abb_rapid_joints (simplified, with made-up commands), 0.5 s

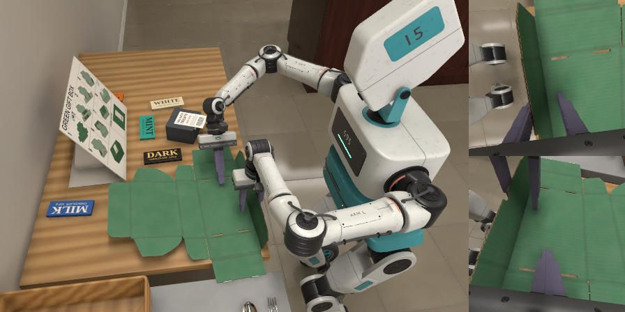R joints 87 53 -100 94 -60 58 -64, 480 -149 19, -2 58 -81, 100 4 1, 0. L joints 90 10 -94 97 -92 85 -1, 403 -22 19, 3 0 -100, 100 4 3, 43. Torso joints 278. Base. Camera 623 711 1018, -15 -69 -71, -98 17 4
T_ROB_R: MoveAbsJ [87.5,53.1,-99.8,93.6,-60.0,58.4,-63.9], v10, fine, tool0;
T_ROB_R: g_MoveTo 0.0;
T_ROB_L: MoveAbsJ [89.9,10.0,-94.4,96.5,-92.2,85.5,-1.3], v10, fine, tool0;
T_ROB_L: g_MoveTo 43.1;
Set_torso [277.6];
Set_base [0.0,0.0,0.0];

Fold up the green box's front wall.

T_ROB_R: MoveAbsJ [86.7,52.4,-100.5,93.1,-60.8,57.8,-64.0], v20, fine, tool0;
T_ROB_L: MoveAbsJ [90.5,9.1,-93.8,94.8,-91.0,86.4,-2.2], v20, fine, tool0;
T_ROB_L: g_MoveTo 44.4;
